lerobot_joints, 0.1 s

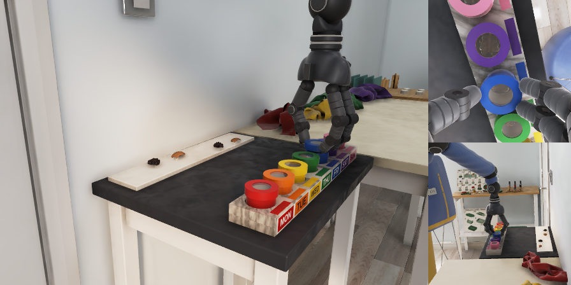R joints 118 22 -119 123 -62 12 5, 603 -35 79, 0 0 -100, -100 -5 0, 43, tips 0 -34 177, 15 32 178, -15 32 178. Torso joints 569. Camera 122 525 274, 81 -51 -28, -53 -85 1
{"j1.pos": 117.7, "j2.pos": 22.4, "j3.pos": -118.6, "j4.pos": 123.3, "j5.pos": -62.0, "j6.pos": 12.3, "j7.pos": 4.8, "grip.pos": 28, "thumb_x.pos": 0.0, "thumb_y.pos": -33.6, "thumb_z.pos": 176.6, "index_x.pos": 15.2, "index_y.pos": 32.4, "index_z.pos": 178.1, "middle_x.pos": -15.2, "middle_y.pos": 31.8, "middle_z.pos": 178.0, "t1.pos": 568.8}

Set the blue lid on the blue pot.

{"j1.pos": 117.2, "j2.pos": 22.4, "j3.pos": -118.8, "j4.pos": 123.3, "j5.pos": -61.9, "j6.pos": 11.6, "j7.pos": 4.7, "grip.pos": 19, "thumb_x.pos": 0.0, "thumb_y.pos": -22.9, "thumb_z.pos": 174.1, "index_x.pos": 15.2, "index_y.pos": 24.1, "index_z.pos": 176.5, "middle_x.pos": -15.2, "middle_y.pos": 24.1, "middle_z.pos": 176.6, "t1.pos": 568.8}
